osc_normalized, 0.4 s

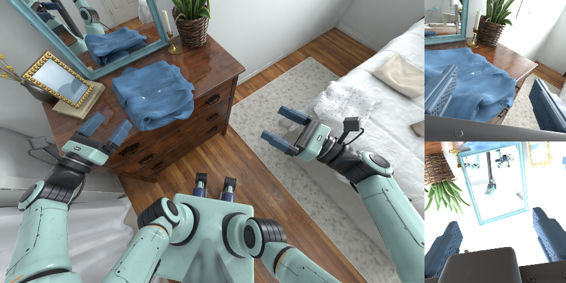R 237 -138 1074, 48 87 -12, -87 49 5, 94. L 176 334 1059, 98 -17 -12, -16 -98 11, 94. Head 9 69. Camera 16 8 1429, 36 6 -93, 15 -99 0

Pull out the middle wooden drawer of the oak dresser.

[0.008, -0.002, -0.227, 0.000, 0.000, 0.000, -1.00, 0.006, 0.002, -0.226, 0.000, 0.000, 0.000, -1.00, 0.000, 0.000]
